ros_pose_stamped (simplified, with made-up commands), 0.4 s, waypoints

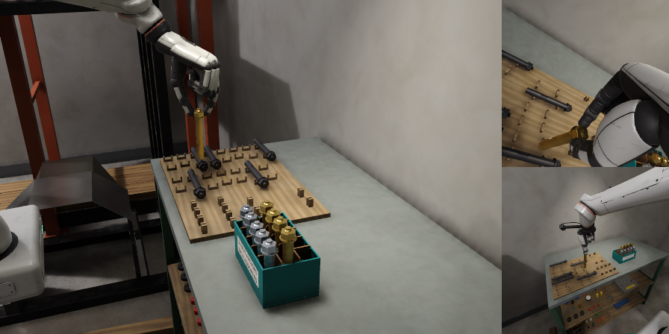R 596 95 234, -3 -6 -100, 95 -31 -1, 8, tips 21 46 176, 22 86 178, 9 64 89, -14 61 79, -31 60 72. Base. Camera 284 -982 553, 35 85 -40, 92 -39 -3
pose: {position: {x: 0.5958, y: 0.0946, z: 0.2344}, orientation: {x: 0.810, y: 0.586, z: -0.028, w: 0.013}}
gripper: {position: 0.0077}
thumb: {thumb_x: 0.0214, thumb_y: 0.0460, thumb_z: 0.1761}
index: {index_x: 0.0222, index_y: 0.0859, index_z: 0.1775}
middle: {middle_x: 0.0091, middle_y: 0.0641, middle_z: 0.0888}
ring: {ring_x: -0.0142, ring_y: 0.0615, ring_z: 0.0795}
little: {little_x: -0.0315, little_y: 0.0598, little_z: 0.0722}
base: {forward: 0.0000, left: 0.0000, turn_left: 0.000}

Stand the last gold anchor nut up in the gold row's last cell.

pose: {position: {x: 0.6239, y: -0.0480, z: 0.2487}, orientation: {x: 0.855, y: 0.512, z: -0.067, w: 0.041}}
gripper: {position: 0.0000}
thumb: {thumb_x: 0.0225, thumb_y: 0.0588, thumb_z: 0.1726}
index: {index_x: 0.0236, index_y: 0.0733, index_z: 0.1739}
middle: {middle_x: 0.0090, middle_y: 0.0642, middle_z: 0.0888}
ring: {ring_x: -0.0143, ring_y: 0.0618, ring_z: 0.0791}
little: {little_x: -0.0310, little_y: 0.0599, little_z: 0.0723}
base: {forward: -0.0001, left: 0.0002, turn_left: 0.000}
